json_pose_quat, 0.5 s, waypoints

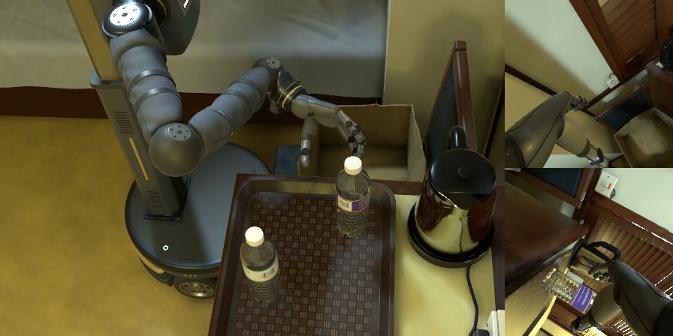R 486 -403 1078, 22 -94 -25, 97 25 -8, 92, tips 15 -7 124, 21 100 125, 4 100 125, -13 101 122, -28 100 105. L 547 -28 1298, 0 0 -100, -100 0 0, 96, tips 15 12 123, 21 -106 124, 4 -106 125, -13 -107 122, -28 -104 102. Camera 560 -1222 2189, -17 57 -81, 98 13 -11
{"right": {"position": [0.486, -0.403, 1.078], "rotation": [0.462, 0.466, 0.640, -0.400], "gripper": 0.092, "thumb": [0.015, -0.007, 0.124], "index": [0.021, 0.100, 0.125], "middle": [0.004, 0.100, 0.125], "ring": [-0.013, 0.101, 0.122], "little": [-0.028, 0.100, 0.105]}, "left": {"position": [0.547, -0.028, 1.298], "rotation": [0.000, -0.707, 0.707, 0.000], "gripper": 0.096, "thumb": [0.015, 0.012, 0.123], "index": [0.021, -0.106, 0.124], "middle": [0.004, -0.106, 0.125], "ring": [-0.013, -0.107, 0.122], "little": [-0.028, -0.104, 0.102]}}

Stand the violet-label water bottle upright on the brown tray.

{"done": true}
